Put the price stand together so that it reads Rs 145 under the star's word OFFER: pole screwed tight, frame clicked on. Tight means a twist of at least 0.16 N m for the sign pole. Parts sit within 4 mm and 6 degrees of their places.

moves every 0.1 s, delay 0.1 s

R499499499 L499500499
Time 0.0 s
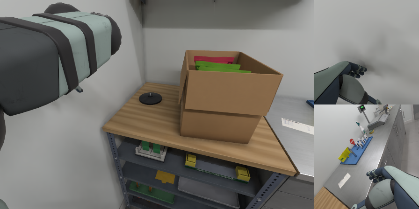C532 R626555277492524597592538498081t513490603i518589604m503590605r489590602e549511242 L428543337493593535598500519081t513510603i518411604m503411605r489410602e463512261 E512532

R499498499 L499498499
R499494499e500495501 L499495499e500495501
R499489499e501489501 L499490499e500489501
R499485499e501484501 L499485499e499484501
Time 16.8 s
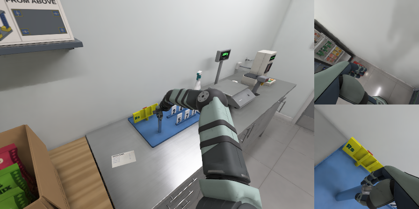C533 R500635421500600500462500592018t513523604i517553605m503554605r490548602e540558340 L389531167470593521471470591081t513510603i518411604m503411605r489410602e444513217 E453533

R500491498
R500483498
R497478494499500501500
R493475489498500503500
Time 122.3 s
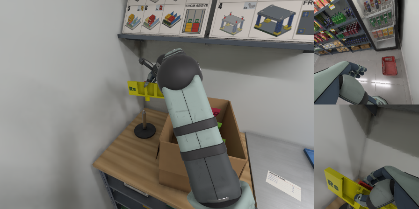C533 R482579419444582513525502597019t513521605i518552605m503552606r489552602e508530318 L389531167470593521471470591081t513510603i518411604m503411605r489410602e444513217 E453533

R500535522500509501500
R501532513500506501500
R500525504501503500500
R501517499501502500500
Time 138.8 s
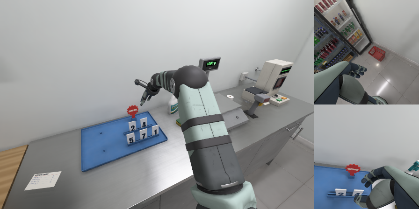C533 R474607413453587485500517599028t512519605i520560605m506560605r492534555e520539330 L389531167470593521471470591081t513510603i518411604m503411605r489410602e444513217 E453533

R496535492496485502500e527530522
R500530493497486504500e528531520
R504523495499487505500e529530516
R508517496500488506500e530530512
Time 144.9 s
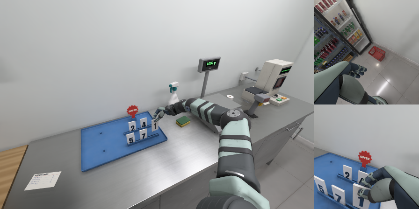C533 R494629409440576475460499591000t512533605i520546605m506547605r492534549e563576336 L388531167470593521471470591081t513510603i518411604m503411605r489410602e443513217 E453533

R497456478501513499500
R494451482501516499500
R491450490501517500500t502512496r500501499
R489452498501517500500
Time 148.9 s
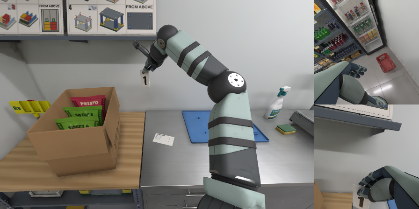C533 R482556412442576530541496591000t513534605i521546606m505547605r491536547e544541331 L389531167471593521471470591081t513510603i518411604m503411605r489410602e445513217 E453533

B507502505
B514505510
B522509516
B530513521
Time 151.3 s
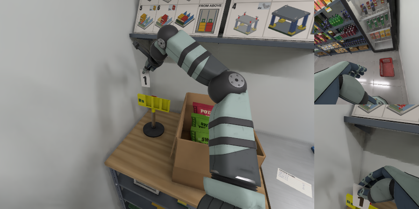C533 R482556412442576530541496591000t512533605i520545605m505547605r491536547e543541331 L389531167470593521471470591081t513510603i518411604m503411605r489410602e444513217 E453533

hold
hold
hold
hold
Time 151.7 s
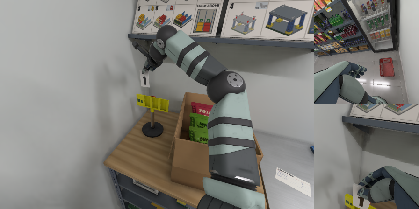C533 R481556412442576530541496591000t512533605i520545605m505547605r491536547e542541331 L388531167470593521471470591081t513510603i518411604m503411605r489410602e443513217 E453533

hold
hold
R501506505
R500514514499501500500
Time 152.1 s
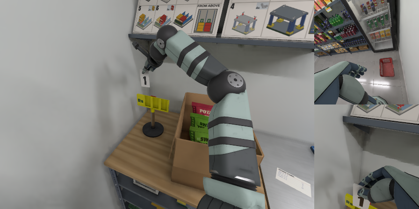C533 R481556413442576530541496591000t512533605i520545605m505547605r491536547e542541331 L389531167470593521471470591081t513510603i518411604m503411605r489410602e443513217 E453533

R500524524497503501500
R501530530497503501500t503512496m500494496
R502532529498503501500
R502528523498503501500
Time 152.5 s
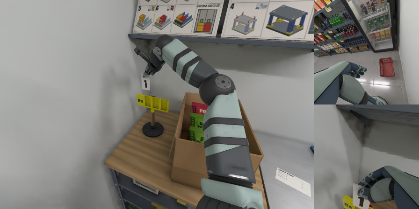C533 R482568424442576529544500590000t512533605i520545605m505546604r491536547e536546335 L388531167470593521471470591081t513510603i518411604m503411605r489410602e443513217 E453533

R502522512
R501516503
R501508498
hold
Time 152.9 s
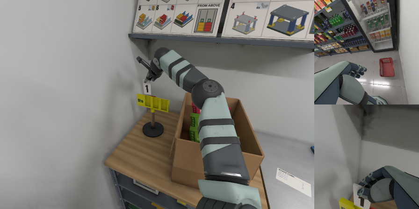C533 R482577429442576529546502589000t513533605i520545605m505546604r491536547e534550337 L389531167470593521471470591081t513510603i518411604m503411605r489410602e444513217 E453533

R500499498
hold
hold
hold
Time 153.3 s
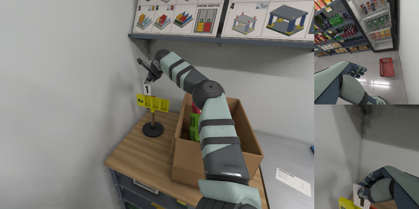C533 R482577429442576529546502589000t513533605i520545605m505546604r491536547e534550337 L389531167470593521471470591081t513510603i518411604m503411605r489410602e443513217 E453533

R502500497500499501500
R503502497501498503500
R504503498502498504500
R504504498502498504500
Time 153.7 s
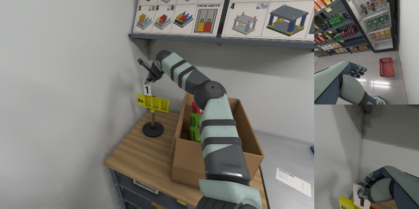C533 R483578429440575528545502589000t513533605i520545605m505546604r491536547e539552337 L389531167470593521471470591081t513510603i518411604m503411605r489410602e444513217 E453533

R503504498
R501504498500499501500
R499505498
R499505498t502513496m500495498
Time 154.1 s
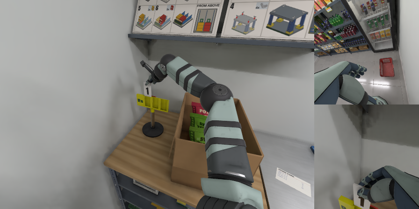C533 R483580429437573528543502590000t513533605i520545605m505546604r491536547e541553338 L389531167470593521471470591081t513510603i518411604m503411605r489410602e443513217 E453533

R500503498
hold
hold
hold
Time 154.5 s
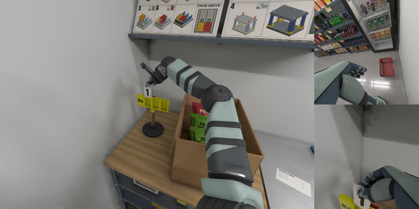C533 R483582429437573528543502590000t513533605i521546605m506547605r491536547e542554338 L389531167470593521471470591081t513510603i518411604m503411605r489410602e443513217 E453533

hold
R500505498
R500512498
R500517498500501499500
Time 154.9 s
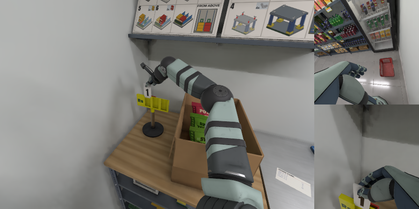C533 R483584429437573528543502590000t513533605i521546605m506547605r491536547e543555338 L389531167470593521471470591081t513510603i518411604m503411605r489410602e443513217 E453533

R501519498
R500520497501501500500
R500518497
R500514498
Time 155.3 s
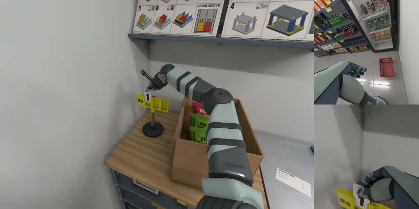C533 R483592429438573529544502590000t513533605i521546605m506547605r491536547e545559339 L389531167470593521471470591081t513510603i518411604m503411605r489410602e443513217 E453533

R500509498
R500504498
hold
hold
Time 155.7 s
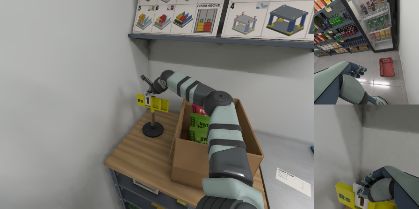C533 R483596429438573529544502590000t513533605i521546605m506547605r491536547e545560339 L389531167470593521471470591081t513510603i518411604m503411605r489410602e443513217 E453533

hold
R500500498t501506498i499496499m499497499
R500501498t499500500i500499500m500499500
R500501498t500499500i500501500m500501500
hold
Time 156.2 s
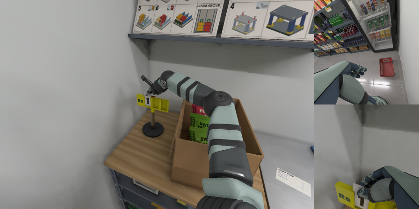C533 R483597429438573529544502590003t512532605i521547606m506548605r491536547e545560339 L389531167470593521471470591081t513510603i518411604m503411605r489410602e443513217 E453533

Rt500499500i500501500m500501500
Ri500501500m500501500
Rt500495500i500505500m500505500
R501497498t500492499i499508499m500510499r500499504
R502490497t500490500i499510500m500513500
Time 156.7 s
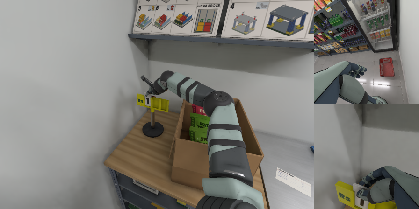C533 R483597429438573529544502590012t512528605i521552605m506553605r491536548e546560339 L389531167470593521471470591081t513510603i518411604m503411605r489410602e443513217 E453533

R505480496t500492500m500508501r500499505
R507471495t500495500i500504500m499502501r500499504
R508467493r500499504
R510464488
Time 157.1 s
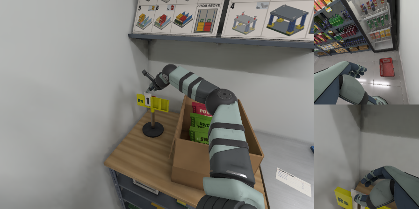C533 R486586428438573529544502590027t512520605i520559605m505560606r491534554e547556338 L389531167470593521471470591081t513510603i518411604m503411605r489410602e443513217 E453533

R511464484m500499500
R510465481e507491494
R509468480
R508475484
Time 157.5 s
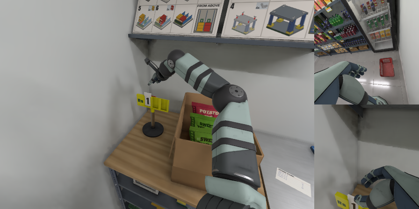C533 R490572421438573529544502590027t512520605i520559605m505559605r491534555e551552335 L389531167470593521471470591081t513510603i518411604m503411605r489410602e443513217 E453533

R505483489
R501491494
hold
hold
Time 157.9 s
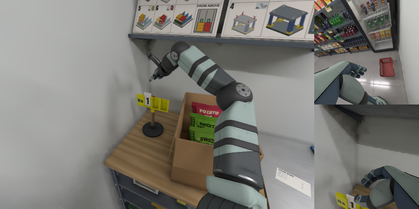C533 R491567418438573529544502590027t512520605i520559605m505559605r491534555e551550334 L389531167470593521471470591081t513510603i518411604m503411605r489410602e443513217 E453533

hold
hold
B495498498
B487495493
R503498497 B478491488
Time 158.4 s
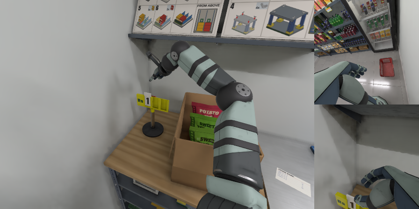C533 R492568418438573529544502590027t512520605i520559605m505559605r491534555e554550332 L389531167471593521471470591081t513510603i518411604m503411605r489410602e446513216 E453533

B470487484
B461483480
B453481476
B448479473
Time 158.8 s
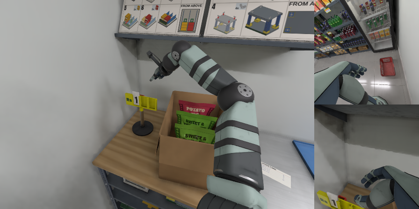C533 R492567418438573529544502590027t512520605i520559605m505559605r491534555e557550331 L389531166471593521471470591081t513510603i518411604m503411605r489410602e448513216 E453533

B444477471
B440475469
B437475467
B436475467
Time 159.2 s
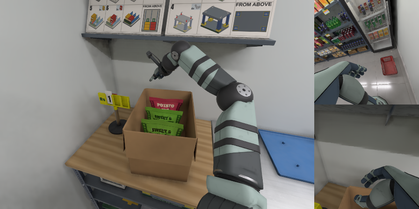C533 R492567418438573529544502590027t512520605i520559605m505559605r491534555e557550331 L389531167471593521471470591081t513510603i518411604m503411605r489410602e447513216 E453533

B437475467
B439475468
R498499498 B442477470
B447479473
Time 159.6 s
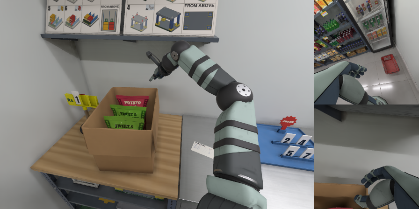C533 R491567418438573529544502590027t512520605i520559605m505559605r491534555e555550332 L388531167470593521471470591081t513510603i518411604m503411605r489410602e445513216 E453533

B453481475
B460483479
B467486483
B476490487
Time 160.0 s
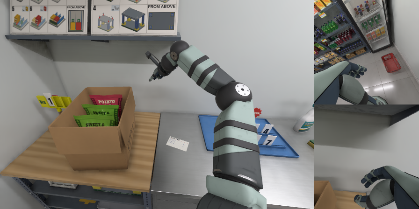C533 R491567418438573529544502590027t512520605i520559605m505559605r491534555e552550333 L388531167470593521471470591081t513510603i518411604m503411605r489410602e443513217 E453533

B485494492
B494497497
B497495497
B494489494
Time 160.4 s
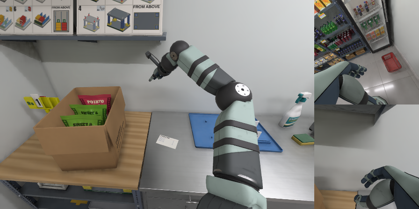C533 R490567418438573529544502590027t512520605i520559605m505559605r491534555e549550334 L388531167470593521471470591081t513510603i518411604m503411605r489410602e441513217 E453533

B488480489
B483471485
B479463480
B475457477
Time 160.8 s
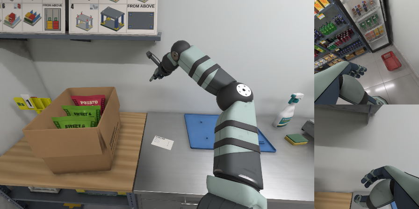C533 R493567418438573530544501590027t512520605i520559605m505559605r491534555e558550334 L389531167471593521471470591081t513510603i518411604m503411605r489410602e449513219 E453533

B471452474
B468448471
B466445469
B465442468
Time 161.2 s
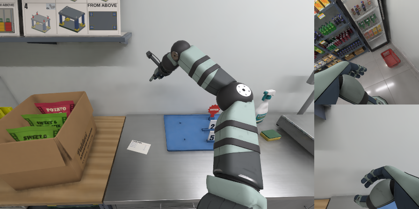C533 R492567418438573529544502590027t512520605i520559605m505559605r491534555e557550334 L389531167471593521471470591081t513510603i518411604m503411605r489410602e447513218 E453533

B464441468
B464442468
B465444468
B467446470
